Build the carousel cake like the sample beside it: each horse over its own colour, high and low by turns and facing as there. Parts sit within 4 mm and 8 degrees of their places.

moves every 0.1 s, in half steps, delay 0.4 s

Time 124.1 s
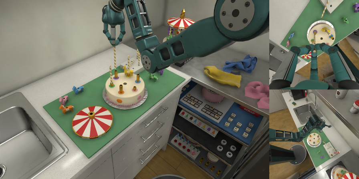C542 R480594434496600502587504452001t500492651i509505652m493504652e522586388

R500514500m531484474
R500514500m531484474
R500516500m531484474
R500522500m531484474
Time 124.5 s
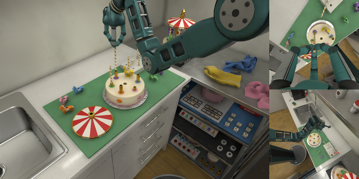C542 R480596434496600502587504452001t500492651i509505652m493504652e523587387

R500532500m531484474
R498540499m531484474
R498538499m531484474
R500530500t501523484m531484474
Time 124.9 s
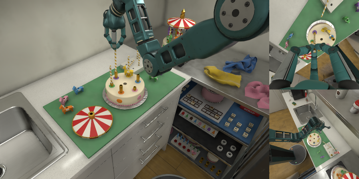C542 R480598434496600502587504452001t500492651i509505652m493504652e524589386

R500524500m531484474
R500520500i468482472m531484474
R497524500m531484474
R496530502500500497500m531484474
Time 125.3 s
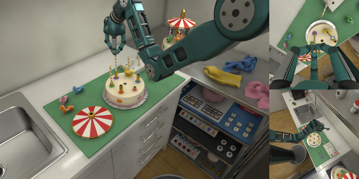C542 R480606434496600502587504452001t500492651i509505652m493504652e526592383

R496530502m531484474
R496524502500500497500m531485474
R497518500500500497500m531485474
R497512500m531485474
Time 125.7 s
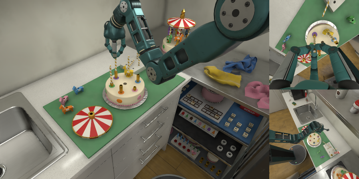C542 R480611434496600502587504452001t500492651i509505652m493504652e527594381

R500506500m531485474
R500504500t501523485m531485474
R500504500t501523485m531485474
Rt501523485m531485474
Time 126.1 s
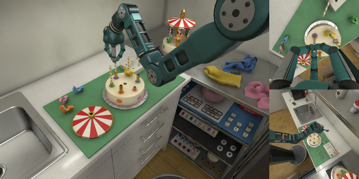C542 R479616434498600501587502452001t500492651i509505652m493504652e527595380

R500502500t501523485m531485474
Rt501523485m531485474
Rt501523485m531485474
Rt501523485m531485474
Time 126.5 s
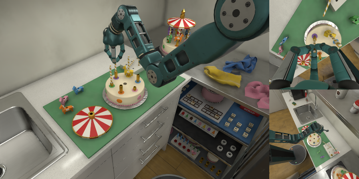C542 R479617434499600501588502452001t500492651i509505652m493504652e527595379

Rt501518489i475485481m525488482
Rt500506497i491495495m509496495
Rt500499500i501500500m499500500
Rt500499500
Rt500499499i501501499m499501499
Rt500498499i501501499m499501499
Ri502501500m498501500
hold
R500498500t500496500i503502500m496502500
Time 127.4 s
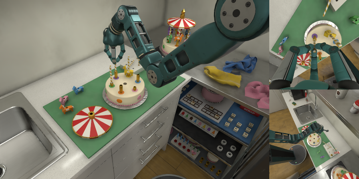C542 R479617434499600501588502452005t500490652i511506652m491505652e527595379

R500488500t500495501i502501500m496502500
R502476501t500495501i502501500
R505466507t500496501i503501501m496502501
R512464517
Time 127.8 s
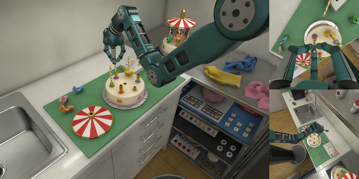C542 R479618434499600501588502452009t500488651i513507652m489506652e527595379

R526470538498504499500
R543482562498510499500t500499500
R559492587498516499500
R569496600500518500500
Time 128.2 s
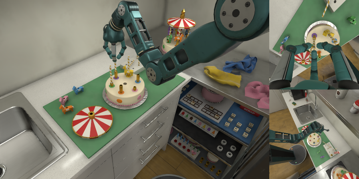C542 R480613435499600501588502452019t500482652i515509652m485509652e527594381

R575498608500520500500
R577502609500520500500
R571508604500518500500
R564512594501516498500
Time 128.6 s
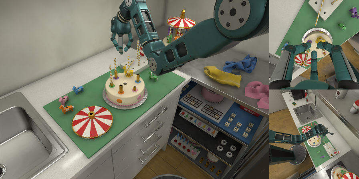C542 R489609449500600500583500445021t500481652i516509652m484509652e529589389

R550516572501512498500
R536520551503508500500
R519520528
R507514513
